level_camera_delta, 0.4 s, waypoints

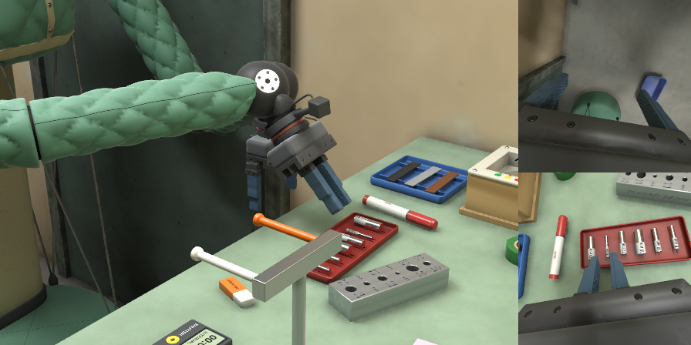R 114 486 1018, 56 75 -35, -53 0 -85, 17. L 21 585 1268, 0 100 0, -57 0 -82, 110. Camera 1355, 0 39 92, 100 1 0

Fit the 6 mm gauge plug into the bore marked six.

R501502498496512494500 L500500500500500500500
